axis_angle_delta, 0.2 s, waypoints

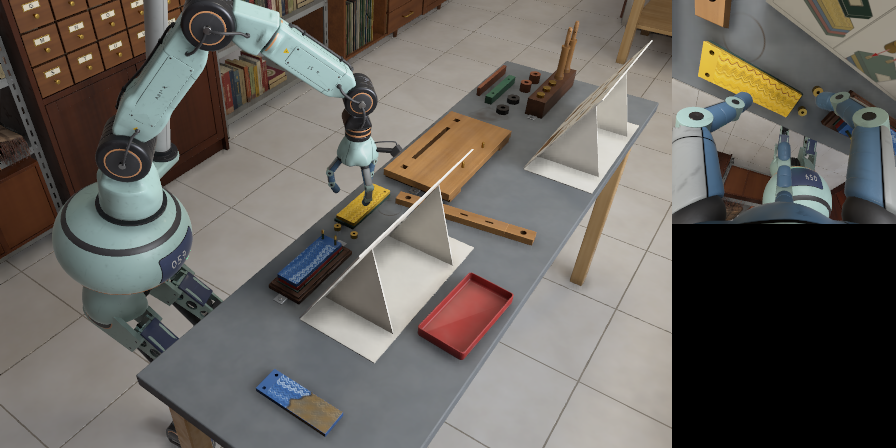R 439 201 99, 0 -1 -100, -29 -96 1, 81, tips 0 -48 147, 42 24 147, -42 25 146. Base. Camera 813 -952 1004, -27 72 -64, 94 34 -1

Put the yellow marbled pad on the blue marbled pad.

position: 0.9 5.2 -0.1; rotation: 0.96 -0.28 0.06 0.4; gripper: 8.0; thumb: 0.0 0.0 0.0; index: 0.0 0.1 0.0; middle: 0.0 0.0 0.0
base: 0.0 0.0 0.0
